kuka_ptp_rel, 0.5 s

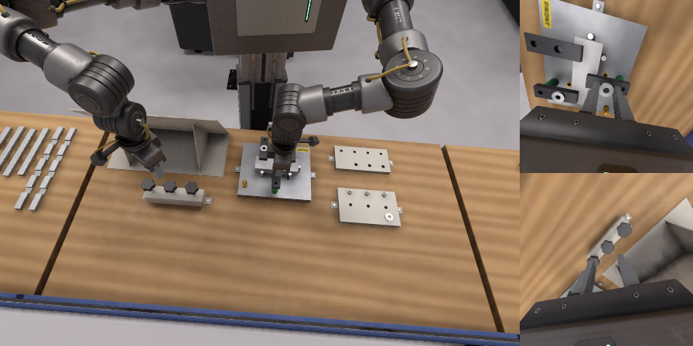R joints 108 54 -118 123 -73 2 -158, 430 -361 226, 0 0 -100, -71 -71 0, 40. L joints 88 -4 -111 102 -70 -7 94, 401 -6 119, 0 0 -100, 98 -18 0, 25. Torso joints 880. Base. Camera 811 -139 857, -47 8 -88, 11 99 3

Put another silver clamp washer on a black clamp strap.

R: PTP_REL {A1 0.00, A2 0.18, A3 -0.03, A4 -0.02, A5 0.03, A6 -0.03, A7 -0.19}
L: PTP_REL {A1 -0.30, A2 -0.72, A3 -0.04, A4 -0.50, A5 -0.07, A6 -0.12, A7 0.27}
L: GRIP(0.0)
